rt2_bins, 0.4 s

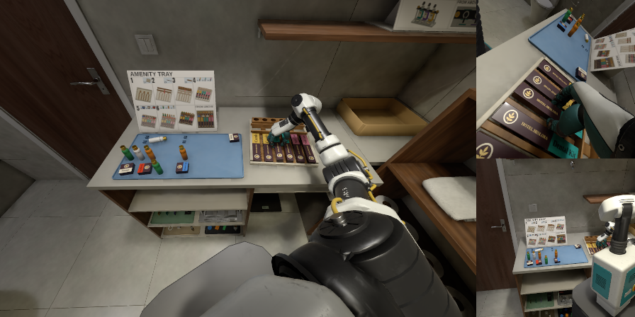R 453 -518 39, -3 -10 -99, 52 85 -10, 27, tips 15 27 124, 22 69 127, 3 69 128, -10 40 66, -21 39 60. Base. Head -32 47. Camera 81 -48 579, 55 -36 -76, -52 -85 2

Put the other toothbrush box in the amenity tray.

0 128 128 127 128 128 128 187 128 124 129 128 128 128 128 129 129 128 128 128 128 128 128 128 128 128 128 128
